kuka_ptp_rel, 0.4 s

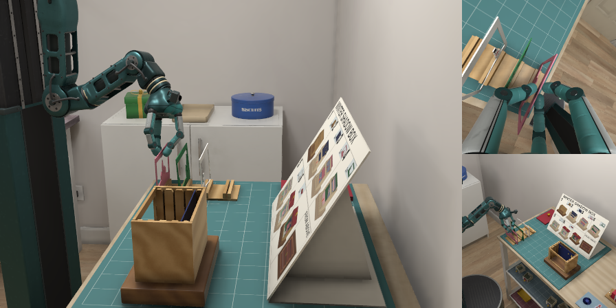R joints -8 -12 133 -13 -76 157, 386 -46 120, 15 -43 -89, -94 -33 0, 11, tips 0 -13 152, 13 7 153, -12 7 153. Torso joints 777. Camera 1097 -1142 503, -41 87 -29, 91 42 -1

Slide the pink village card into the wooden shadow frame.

PTP_REL {A1 -0.07, A2 0.25, A3 -0.13, A4 -0.04, A5 -0.14, A6 0.03}
GRIP(0.0)
SET_thumb({thumb_x 0.0, thumb_y -0.3, thumb_z -0.6})
SET_index({index_x -2.9, index_y -1.0, index_z -0.2})
SET_middle({middle_x 5.2, middle_y -3.2, middle_z 0.1})
